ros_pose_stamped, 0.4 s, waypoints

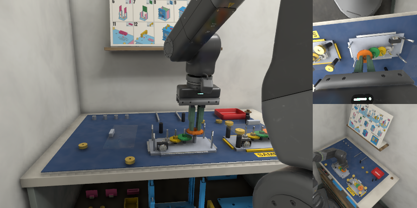R 382 171 869, 9 4 -99, -34 94 0, 10. Base. Camera -165 143 1074, 94 25 -25, 26 -97 0
pose: {position: {x: 0.3821, y: 0.1710, z: 0.8686}, orientation: {x: -0.171, y: 0.984, z: 0.010, w: 0.049}}
gripper: {position: 0.0101}
base: {forward: 0.0000, left: 0.0000, turn_left: 0.000}

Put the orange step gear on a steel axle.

pose: {position: {x: 0.3821, y: 0.1713, z: 0.8561}, orientation: {x: -0.171, y: 0.984, z: 0.010, w: 0.049}}
gripper: {position: 0.0000}
